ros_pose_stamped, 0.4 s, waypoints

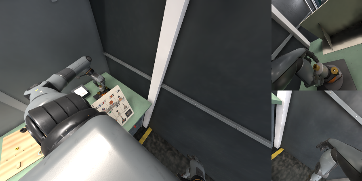R 291 -200 834, 1 1 -100, 100 0 1, 96, tips 17 -13 122, 29 106 123, 6 107 125, -18 107 121. L 313 618 941, 0 1 -100, -42 91 0, 29, tips 16 -15 124, 26 -77 125, 6 -43 71, -13 -41 63. Base. Head 40 52. Camera 108 49 1544, 48 40 -78, 64 -77 0
right_pose: {position: {x: 0.2911, y: -0.1998, z: 0.8344}, orientation: {x: 0.707, y: 0.707, z: 0.005, w: 0.000}}
right_gripper: {position: 0.0960}
right_thumb: {thumb_x: 0.0168, thumb_y: -0.0128, thumb_z: 0.1219}
right_index: {index_x: 0.0291, index_y: 0.1060, index_z: 0.1235}
right_middle: {middle_x: 0.0056, middle_y: 0.1070, middle_z: 0.1246}
right_ring: {ring_x: -0.0180, ring_y: 0.1068, ring_z: 0.1211}
left_pose: {position: {x: 0.3129, y: 0.6183, z: 0.9406}, orientation: {x: -0.216, y: 0.976, z: 0.002, w: 0.001}}
left_gripper: {position: 0.0290}
left_thumb: {thumb_x: 0.0164, thumb_y: -0.0148, thumb_z: 0.1238}
left_index: {index_x: 0.0263, index_y: -0.0772, index_z: 0.1251}
left_middle: {middle_x: 0.0056, middle_y: -0.0434, middle_z: 0.0713}
left_ring: {ring_x: -0.0133, ring_y: -0.0412, ring_z: 0.0626}
base: {forward: 0.0000, left: 0.0000, turn_left: 0.000}
head: {pan: 0.698, tilt: 0.900}

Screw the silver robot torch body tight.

right_pose: {position: {x: 0.2913, y: -0.1992, z: 0.8339}, orientation: {x: 0.707, y: 0.707, z: 0.000, w: 0.000}}
right_thumb: {thumb_x: 0.0168, thumb_y: -0.0127, thumb_z: 0.1219}
right_index: {index_x: 0.0291, index_y: 0.1059, index_z: 0.1235}
left_pose: {position: {x: 0.3138, y: 0.6211, z: 0.9410}, orientation: {x: -0.212, y: 0.977, z: 0.002, w: 0.002}}
left_gripper: {position: 0.0296}
left_thumb: {thumb_x: 0.0164, thumb_y: -0.0159, thumb_z: 0.1238}
left_index: {index_x: 0.0261, index_y: -0.0779, index_z: 0.1251}
left_middle: {middle_x: 0.0056, middle_y: -0.0441, middle_z: 0.0745}
left_ring: {ring_x: -0.0133, ring_y: -0.0406, ring_z: 0.0663}
base: {forward: 0.0005, left: 0.0000, turn_left: 0.000}
